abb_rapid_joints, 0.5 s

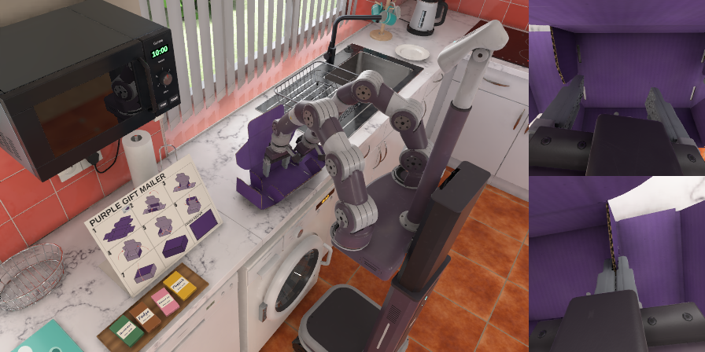R joints -15 28 26 99 -34 9 49, 500 -91 962, 34 0 -94, -1 -100 -1, 6. L joints -17 34 13 92 -3 35 7, 499 61 1003, 11 0 -99, -21 -98 -2, 82. Torso joints 769. Base. Camera -305 1007 2137, 49 -54 -69, -72 -69 2
T_ROB_R: MoveAbsJ [-15.0,27.7,26.2,99.2,-34.2,8.7,48.6], vmax, fine, tool0;
T_ROB_R: g_MoveTo 5.8;
T_ROB_L: MoveAbsJ [-17.1,34.2,12.6,92.2,-3.0,34.7,7.2], vmax, fine, tool0;
T_ROB_L: g_MoveTo 82.0;
Set_torso [769.1];
Set_base [0.0,0.0,0.0];

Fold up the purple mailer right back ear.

T_ROB_R: MoveAbsJ [-14.9,28.2,26.2,99.2,-34.1,8.7,48.4], vmax, fine, tool0;
T_ROB_R: g_MoveTo 0.0;
T_ROB_L: MoveAbsJ [-13.8,27.1,12.9,98.3,-2.2,37.1,-38.1], vmax, fine, tool0;
T_ROB_L: g_MoveTo 86.0;
